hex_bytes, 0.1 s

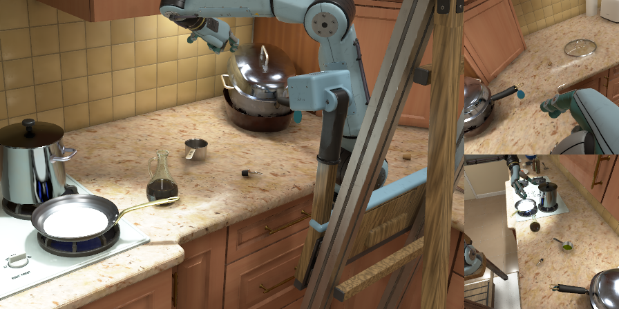R -32 436 1678, -12 68 72, 99 11 7, 96, tips 15 -12 123, 23 106 124, 6 106 125, -10 40 67, -21 38 61. Camera 1810, 2 42 91, 100 -6 0

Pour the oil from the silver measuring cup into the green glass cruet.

7ED7FE8E381C7BC7CC000800800800800800800800800800800800800800800800
